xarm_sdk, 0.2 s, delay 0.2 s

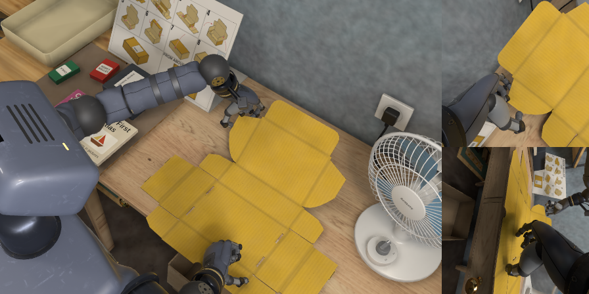R 367 -118 13, 58 -36 -73, 56 83 3, 46, tips 10 5 123, 15 89 124, 6 44 75, -10 40 66, -21 39 60. L 655 105 87, -19 1 -98, -93 31 19, 34, tips 16 -13 110, 15 -81 110, 6 -44 74, -10 -40 66, -21 -39 60. Base. Camera -30 -393 1116, 46 38 -80, 64 -77 1
right.set_servo_cartesian([366.9, -117.7, 12.7, 177.3, 42.7, 144.0])
right.set_gripper_position(409)
right.move_thumb(9.7, 5.3, 123.1)
right.move_index(15.1, 89.5, 123.8)
right.move_middle(6.1, 43.6, 74.7)
right.move_ring(-9.7, 39.8, 66.3)
right.move_little(-20.9, 38.8, 59.9)
left.set_servo_cartesian([654.9, 105.1, 87.3, 169.2, -2.7, -108.0])
left.set_gripper_position(302)
left.move_thumb(15.5, -13.2, 109.5)
left.move_index(15.4, -81.1, 110.4)
left.move_middle(6.4, -43.5, 74.3)
left.move_ring(-9.6, -40.1, 65.8)
left.move_little(-21.4, -38.9, 59.5)
base.move(0.0, 0.0, 0.0)

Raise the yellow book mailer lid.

right.set_servo_cartesian([367.1, -118.1, 1.8, 180.0, 42.0, 146.1])
right.set_gripper_position(445)
right.move_thumb(11.6, 6.3, 123.1)
right.move_index(23.9, 99.0, 123.5)
right.move_middle(6.1, 43.5, 75.0)
right.move_ring(-9.8, 39.9, 65.6)
right.move_little(-20.6, 38.8, 59.9)
left.set_servo_cartesian([633.9, 104.7, 118.7, 168.9, -2.9, -108.1])
left.set_gripper_position(296)
left.move_thumb(15.5, -13.2, 109.9)
left.move_index(14.5, -79.9, 109.8)
left.move_middle(6.5, -43.5, 74.4)
left.move_ring(-9.7, -40.1, 65.9)
left.move_little(-21.1, -38.8, 60.0)
